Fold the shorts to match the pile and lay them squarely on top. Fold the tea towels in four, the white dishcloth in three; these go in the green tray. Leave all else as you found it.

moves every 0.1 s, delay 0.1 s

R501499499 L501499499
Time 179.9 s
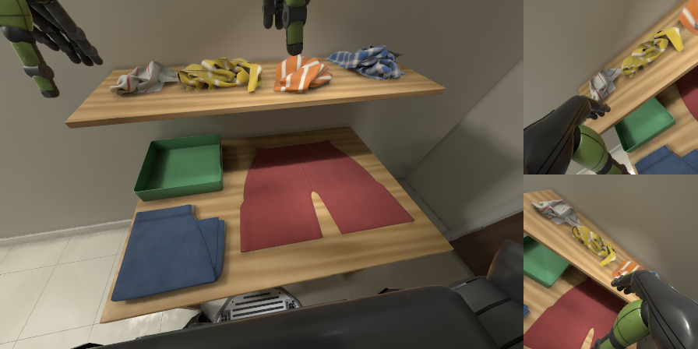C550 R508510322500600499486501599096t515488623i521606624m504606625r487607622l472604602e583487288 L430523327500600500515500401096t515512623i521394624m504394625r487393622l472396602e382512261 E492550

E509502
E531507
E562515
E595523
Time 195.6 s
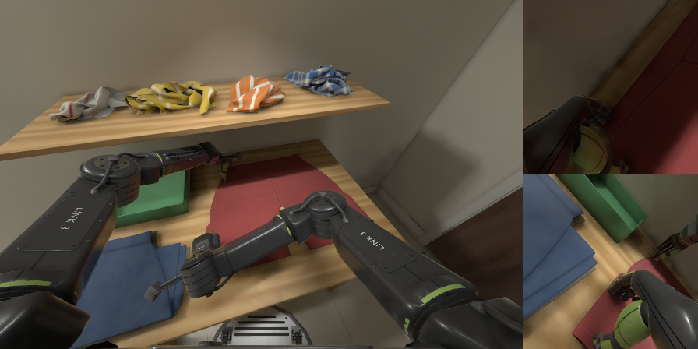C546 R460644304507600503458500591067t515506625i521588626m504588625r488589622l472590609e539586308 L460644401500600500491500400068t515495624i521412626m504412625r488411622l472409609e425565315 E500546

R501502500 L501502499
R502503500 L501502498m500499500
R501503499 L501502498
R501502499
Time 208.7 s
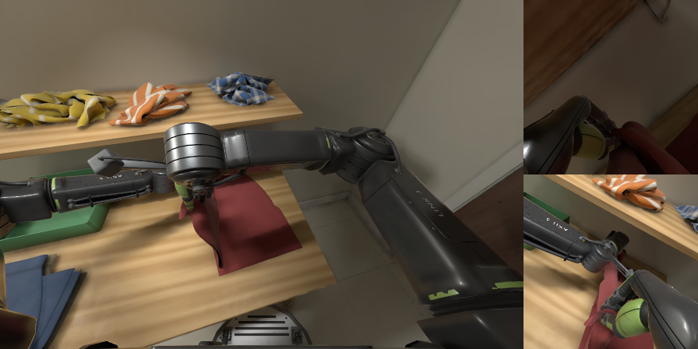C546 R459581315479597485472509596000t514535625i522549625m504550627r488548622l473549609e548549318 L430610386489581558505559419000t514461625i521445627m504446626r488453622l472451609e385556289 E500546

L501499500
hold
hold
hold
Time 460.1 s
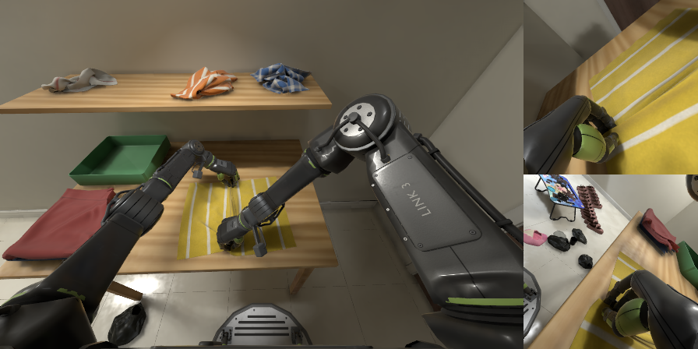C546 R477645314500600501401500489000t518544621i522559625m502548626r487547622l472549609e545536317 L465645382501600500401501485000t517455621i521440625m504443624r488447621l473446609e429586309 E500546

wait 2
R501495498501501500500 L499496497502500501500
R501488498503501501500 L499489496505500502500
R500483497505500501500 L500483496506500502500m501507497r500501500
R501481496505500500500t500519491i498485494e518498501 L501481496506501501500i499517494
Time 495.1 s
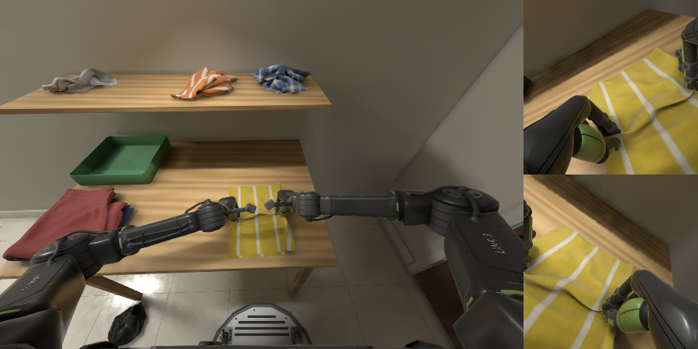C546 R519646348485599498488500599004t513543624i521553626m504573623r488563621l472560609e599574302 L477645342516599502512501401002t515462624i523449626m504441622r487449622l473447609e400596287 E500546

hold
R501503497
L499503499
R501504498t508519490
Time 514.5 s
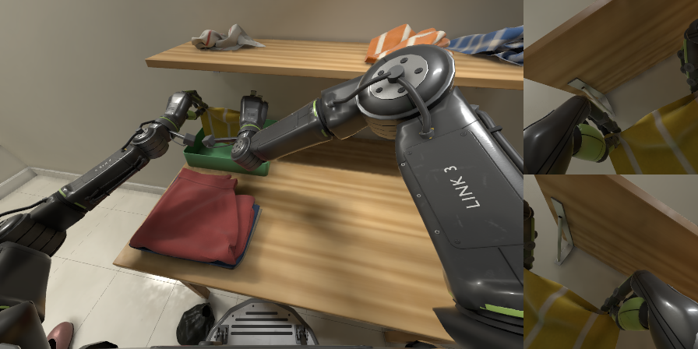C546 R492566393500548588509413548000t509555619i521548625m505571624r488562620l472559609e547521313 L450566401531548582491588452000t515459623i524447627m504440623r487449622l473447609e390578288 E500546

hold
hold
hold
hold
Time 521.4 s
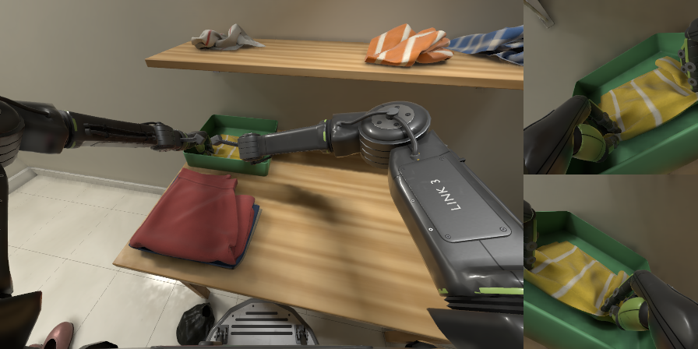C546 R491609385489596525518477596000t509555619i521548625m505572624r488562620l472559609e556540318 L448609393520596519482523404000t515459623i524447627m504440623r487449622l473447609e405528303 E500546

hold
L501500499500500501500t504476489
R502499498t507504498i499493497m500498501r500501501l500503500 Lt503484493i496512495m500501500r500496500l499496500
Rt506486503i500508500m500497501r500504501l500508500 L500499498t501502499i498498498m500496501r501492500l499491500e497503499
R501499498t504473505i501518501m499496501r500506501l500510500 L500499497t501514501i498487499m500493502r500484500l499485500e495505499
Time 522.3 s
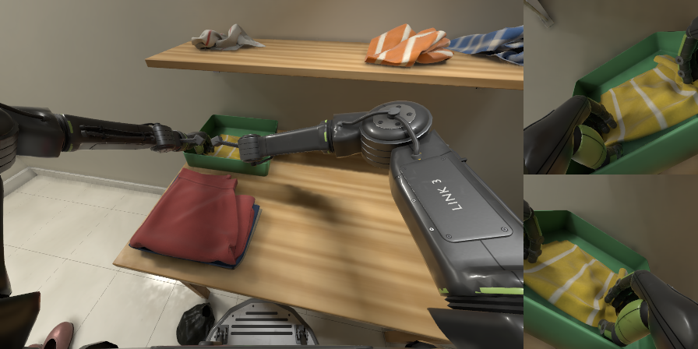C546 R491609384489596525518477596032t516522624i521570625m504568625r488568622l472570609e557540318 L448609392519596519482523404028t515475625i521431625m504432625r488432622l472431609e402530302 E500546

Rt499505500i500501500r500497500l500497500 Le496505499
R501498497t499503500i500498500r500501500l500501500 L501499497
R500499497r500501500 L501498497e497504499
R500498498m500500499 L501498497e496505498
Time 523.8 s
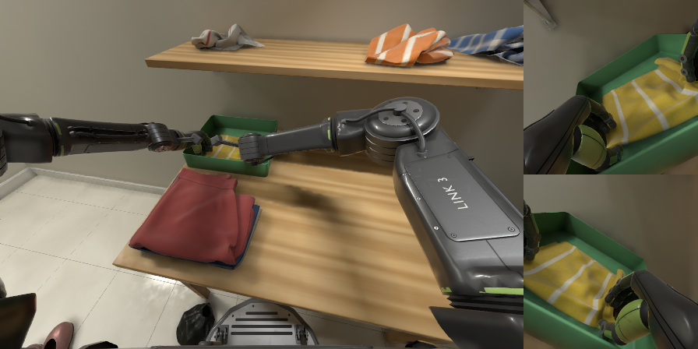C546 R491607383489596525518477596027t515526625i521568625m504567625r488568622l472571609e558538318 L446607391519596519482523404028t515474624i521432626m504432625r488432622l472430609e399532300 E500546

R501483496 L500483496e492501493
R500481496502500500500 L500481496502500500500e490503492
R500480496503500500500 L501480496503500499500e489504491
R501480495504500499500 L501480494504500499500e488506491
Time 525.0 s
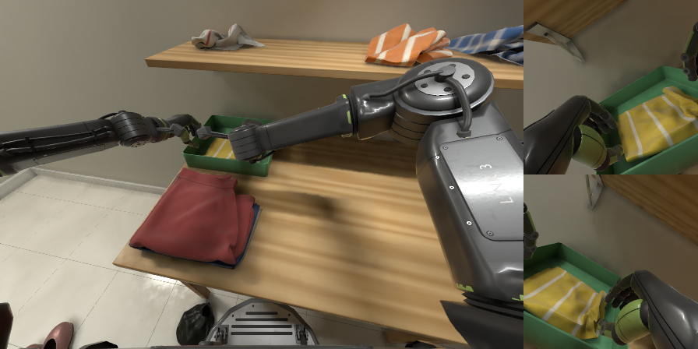C546 R490585375492590542517460590027t515526625i521568625m504567625r488568622l472571609e560524314 L445585383523590536483540410028t515474624i521432626m504432625r488432622l472430609e383537285 E500546

R501498499
hold
hold
R508497490499498502500t500488499i500512500m500512500r500512500l501511500 L499495488499499500500t500507500i500493500m500493500r500492500l500492500
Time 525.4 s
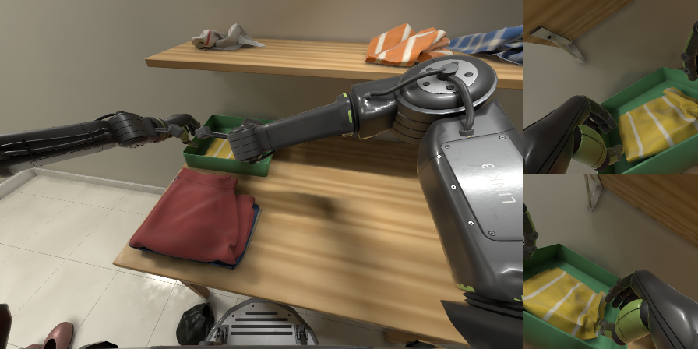C546 R490585374492590542517460590027t515526625i521568625m504567625r488568622l472571609e560524314 L445585383522590537483541410028t515474624i521432626m504432625r488432622l472430609e383537285 E500546

R516495482498497504500m500513500 L496491476497498501500
R520494479498496505500t500490500i500510500r500510500l500510500 L495487472497498502500
R520495480498496505500 L495487473497498502500
R521497482497496505500 L495487475497497501500
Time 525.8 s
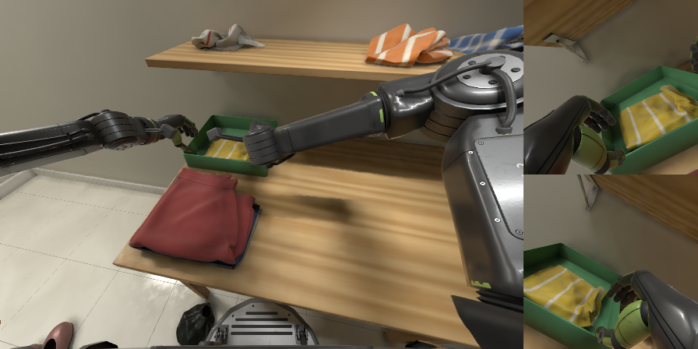C546 R497583366483590539515463592051t515514624i521580625m504580625r488580622l472583610e573522312 L442580372520592534485537408041t515481624i521425626m504425626r488424622l472422609e378536277 E500546

R523498483497496505500 L495486476496497502500
R526498485497495506500 L496484478496497502500
R529498488496495507500 L497481480496497502500e496491488
R533499491495495508500 L497479482495497503500e498490491
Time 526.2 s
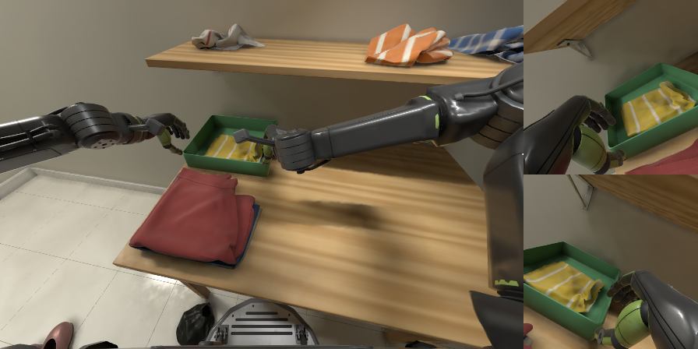C546 R508583360472590533511469594051t515513625i521580625m504580625r488581622l472583610e590523306 L440574363516594530489532406041t515481624i521425626m504425626r488424622l472422609e375534271 E500546

R535500493495495510500 L497477484495497503500e499491493
R537502494495495511500 L497475485495498503500e501488494
R538502494495495512500 L497472486495498503500
R538503494494495512500 L497471488495497503500
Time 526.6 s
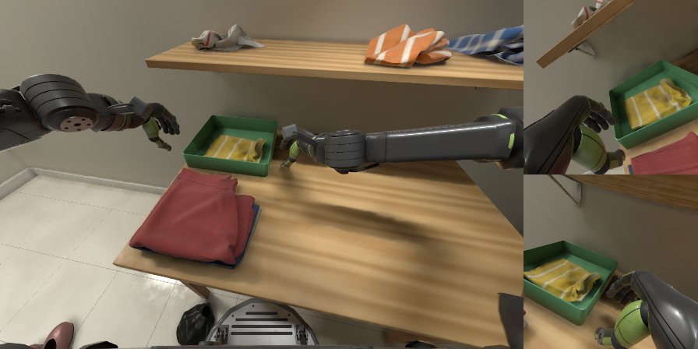C546 R523584357456586524508478597051t515513625i521580625m504580625r488581622l472583610e611530293 L438563356511597523492524403041t515481624i521425626m504425626r488424622l472422609e375530268 E500546

R538504495494495511500 L498471490495497503500
R538504497495495511500 L499471493495497503500
R536504497495496512500 L500472495496497503500
R534504498495497512500e519513470 L501472496497498503500
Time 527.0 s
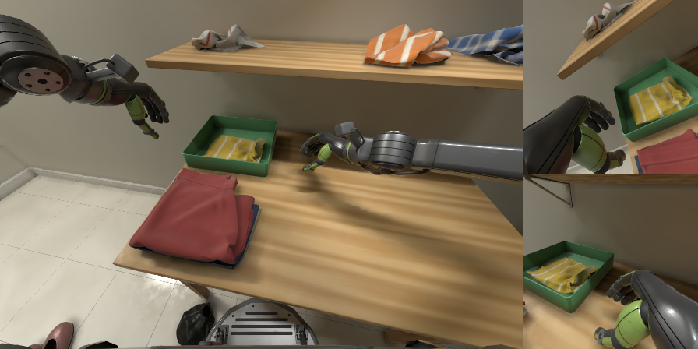C546 R539586355440579513504487599051t515513625i521580625m504580625r488581622l472583610e624536277 L437551352506598517496517402041t515481624i521425626m504425626r488424622l472422609e377524269 E500546

R533504500496498511500e514516476 L501473496497498502500
R532504502496498510500e512518479 L502474497497499502500
R530504504496498510500e510520482 L503475497497499502500
R528505505496498509500e507521487 L503476497497499502500
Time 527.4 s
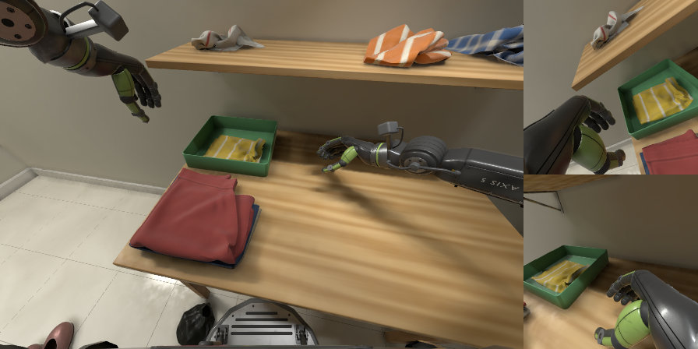C546 R552588355427568506503494600051t515513625i521580625m504580625r488581622l472583610e630544267 L437540351502599512498512401041t515481624i521425626m504425626r488424622l472422609e381517271 E500546

R526505504497498509500e504519492 L503477498498499501500
R525505504497498509500e503513493 L503478498498498501500
R522504504497498508500e502510496 L503480498
R512501503499499505500 L502487499499499501500
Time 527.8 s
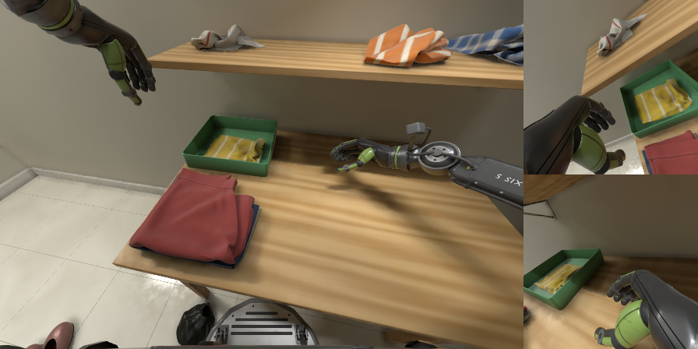C546 R563590357419558501501500600051t515513625i521580625m504580625r488581622l472583610e631550264 L439530350501600509499509400041t515481624i521425626m504425626r488424622l472422609e385511272 E500546

hold
R499499499
L498500499
hold
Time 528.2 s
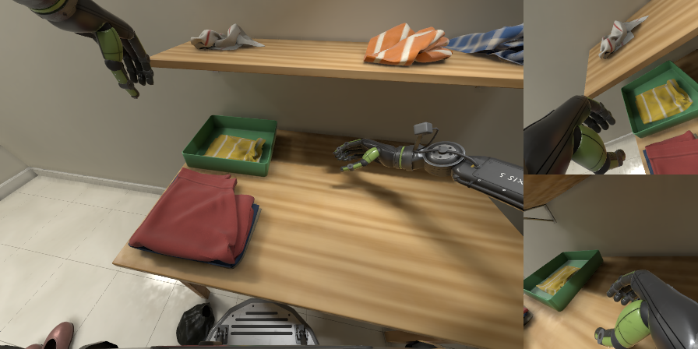C546 R564590357418557501501500600051t515513625i521580625m504580625r488581622l472583610e631550264 L439529350500600509500509400041t515481624i521425626m504425626r488424622l472422609e386510273 E500546

hold
R499499499
R498499499 L498500499
hold
hold
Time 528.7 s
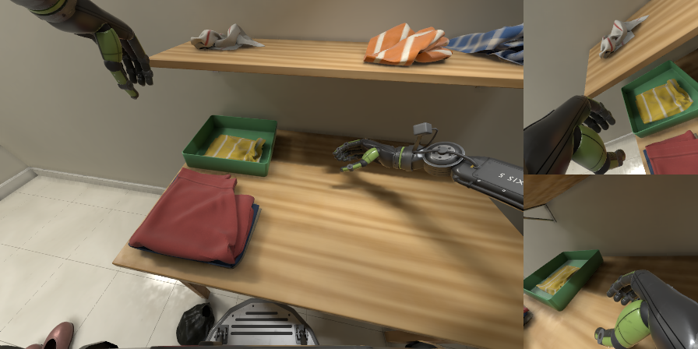C546 R564590357418557501501500600051t515513625i521580625m504580625r488581622l472583610e631550264 L438529350500600509500509400041t515481624i521425626m504425626r488424622l472422609e386511272 E500546

hold
hold
B497495497
B492485493
B487474488
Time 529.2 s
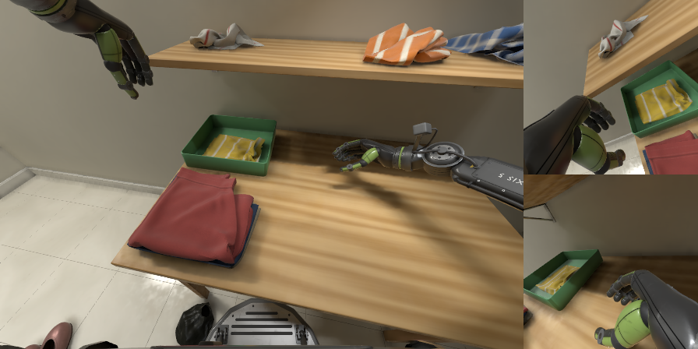C546 R564590357418558500500500600051t515513625i521580625m504580625r488581622l472583610e633550263 L438530350501600508500508400041t515481624i521425626m504425626r488424622l472422609e387511272 E500546

B482465484
B477458480
L502498499 B474452477
B472447475
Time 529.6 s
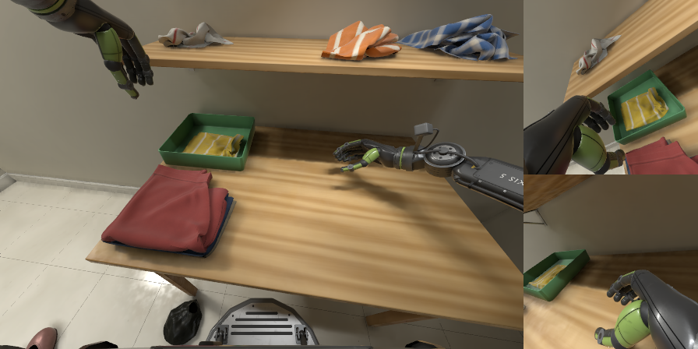C546 R564590357418557501501500600051t515513625i521580625m504580625r488581622l472583610e632550263 L439529350500600509500509400041t515481624i521425626m504425626r488424622l472422609e386510272 E500546

B470445474
B470445473
B471446474
B472448476
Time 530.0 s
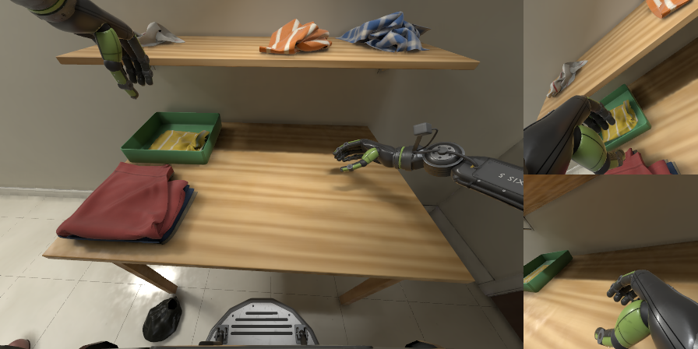C546 R564590357418557501501500600051t515513625i521580625m504580625r488581622l472583610e631550264 L438529350500600509500509400041t515481624i521425626m504425626r488424622l472422609e385510273 E500546

B475454478
B480462481
B484470486
B489480491
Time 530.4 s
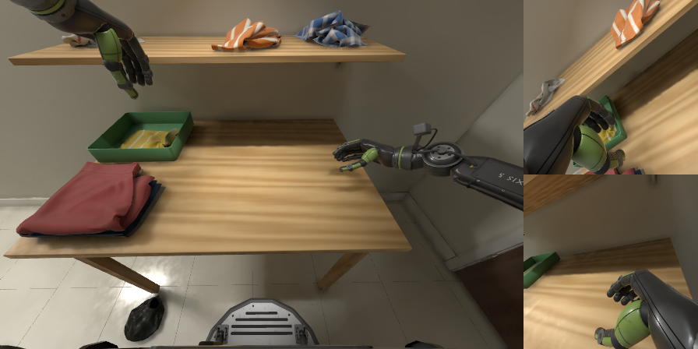C546 R563590358418557501501500600051t515513625i521580625m504580625r488581622l472583610e630550265 L438529350500600509500509400041t515481624i521425626m504425626r488424622l472422609e384511273 E500546

B495490495
hold
hold
hold
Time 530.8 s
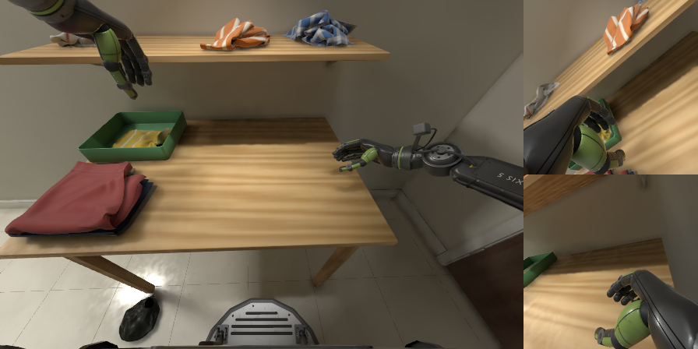C546 R563590357418557501500500600051t515513625i521580625m504580625r488581622l472583610e631550264 L438529350500600509500509400041t515481624i521425626m504425626r488424622l472422609e385511272 E500546

hold
hold
hold
hold
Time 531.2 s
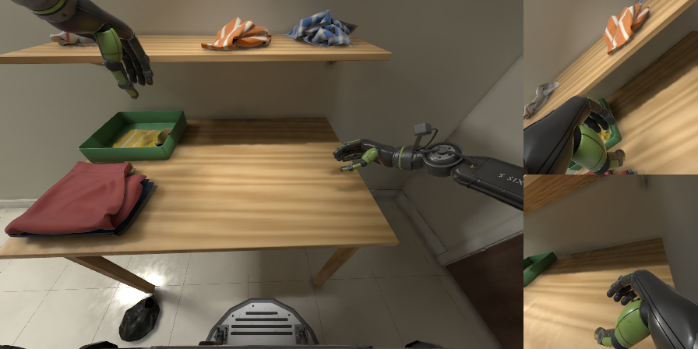C546 R564590357418557501501500600051t515513625i521580625m504580625r488581622l472583610e631550264 L438529350500600509500509400041t515481624i521425626m504425626r488424622l472422609e386510273 E500546

hold
R499497499 L499497499
R500492499e500493500 L500492499e500493500
R500485499e500485500 L500485499e500485500
R500478500e500480500 L500479499e500480500
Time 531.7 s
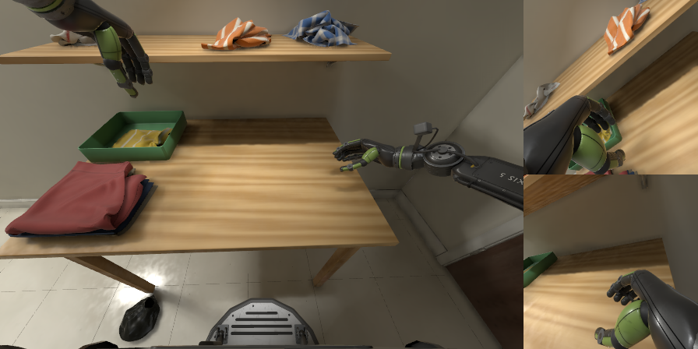C546 R564589357418557501501500600051t515513625i521580625m504580625r488581622l472583610e631549264 L438529350500600509500509400041t515481624i521425626m504425626r488424622l472422609e386509273 E500546

R499474499e500479500 L499475499e501478500
R499475499e500479500 L499475499e501479500
R499478499e500480500 L499478499e500480500
R500478499e500480500 L500479499e500480500
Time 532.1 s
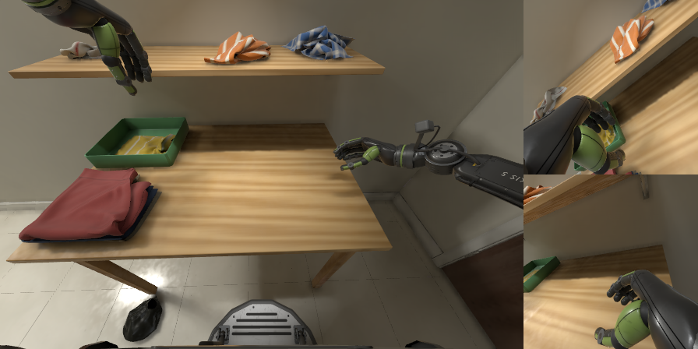C546 R564588357418557501501500600051t515513625i521580625m504580625r488581622l472583610e631549264 L438527350500600509500509400041t515481624i521425626m504425626r488424622l472422609e386509273 E500546

R500479499e500480500 L500480499e500480500
R500480499e500480500 L499481499e499481500
R499480499e500480500 L499480499e499480500
R499477499e500478500 L499477498e500478500
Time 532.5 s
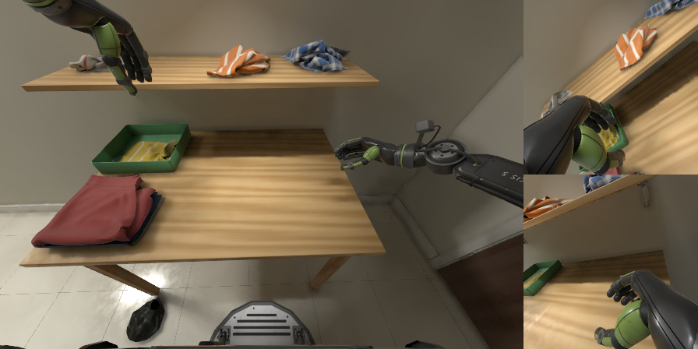C546 R564588357418557501501500600051t515513625i521580625m504580625r488581622l472583610e631549264 L438528350500600509500509400041t515481624i521425626m504425626r488424622l472422609e386509273 E500546

R499477499e500478500 L500477498e500478500
R499477499e500479500 L500478499e500479500
R500480499e500480500 L499481499e499480500
R500487499e500483501 L499487499e498484499
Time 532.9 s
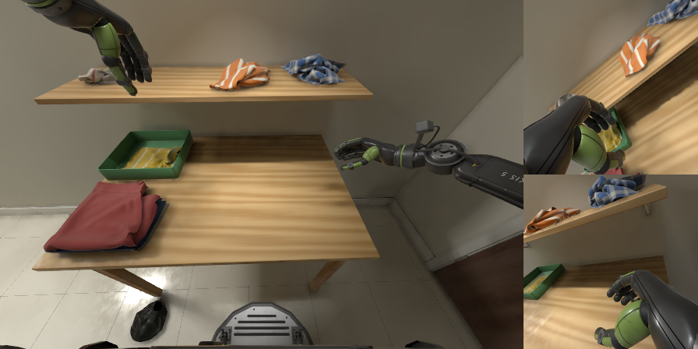C546 R564588357418557501501500600051t515513625i521580625m504580625r488581622l472583610e631549264 L438528350500600509500509400041t515481624i521425626m504425626r488424622l472422609e386509273 E500546

R499493499e500490501 L499494499
R499498499 L499498498
hold
hold
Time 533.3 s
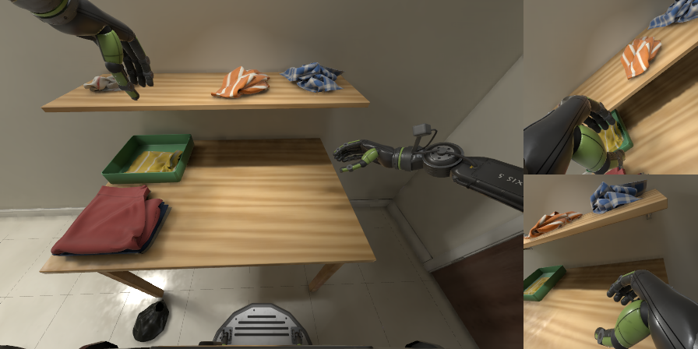C546 R564590357418557501500500600051t515513625i521580625m504580625r488581622l472583610e631551264 L438530350500600509500509400041t515481624i521425626m504425626r488424622l472422609e386511272 E500546

hold
L503500510
L505502521501500500500
L506503526
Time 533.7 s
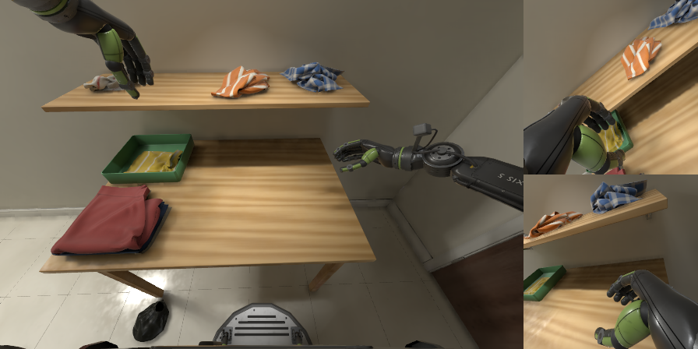C546 R564590357418557501501500600051t515513625i521580625m504580625r488581622l472583610e631550264 L439530354500600509500509400041t515481624i521425626m504425626r488424622l472422609e388510276 E500546

L507502527501500500500
L508502528
L508503530502500500500
L508504532e519498519
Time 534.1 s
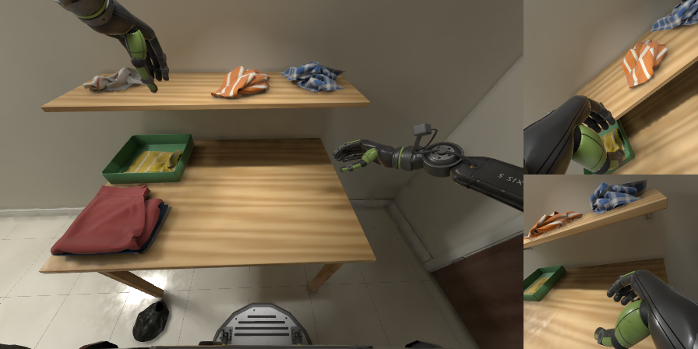C546 R564590357418557501501500600051t515513625i521580625m504580625r488581622l472583610e631550264 L443532366500600509500509400041t515481624i521425626m504425626r488424622l472422609e394509284 E500546

L508504534502500500500e521498520
L508503535e522501522
L508504535e524503522
L508504533502500500500
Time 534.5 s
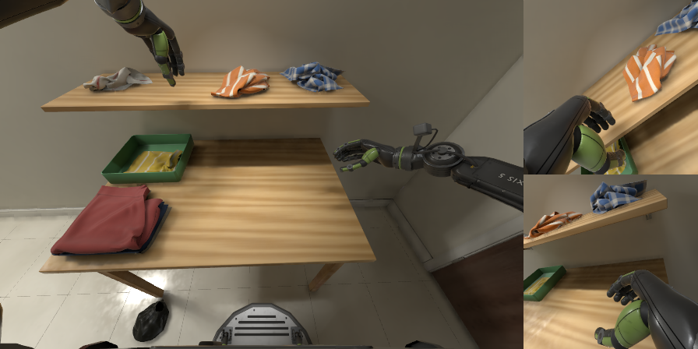C546 R564590357418557501501500600051t515513625i521580625m504580625r488581622l472583610e631551264 L447534382500599511500511401041t515481624i521425626m504425626r488424622l472422609e405509293 E500546

L508503531
L507502529502500499500
L507503527
L506503525502500500500
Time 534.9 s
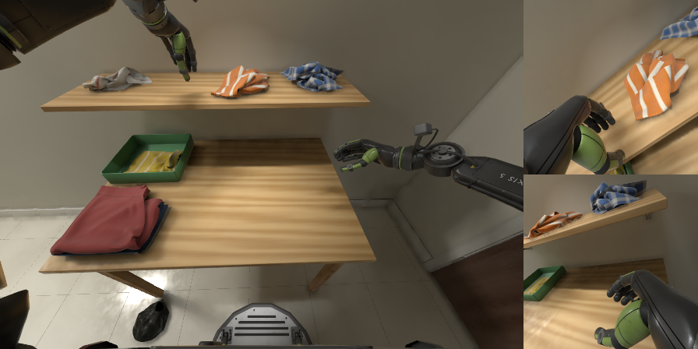C546 R564590357418557501501500600051t515513625i521580625m504580625r488581622l472583610e631550263 L450535395500599512500512401041t515481624i521425626m504425626r488424622l472422609e413511300 E500546

L505502522
L502500513
hold
hold
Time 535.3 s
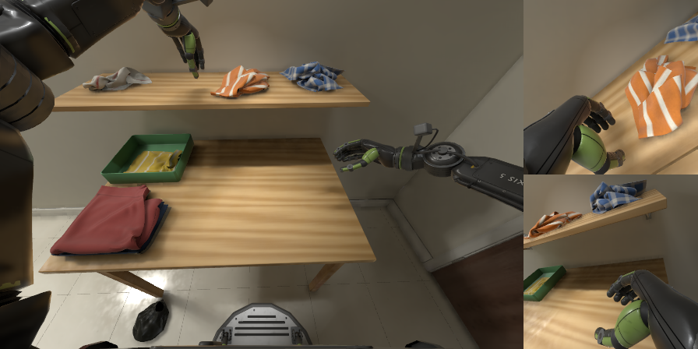C546 R564590357418557501501500600051t515513625i521580625m504580625r488581622l472583610e631550263 L452537404500599513499513401041t515481624i521425626m504425626r488424622l472422609e423514306 E500546

hold
hold
hold
R499499498 L500499498
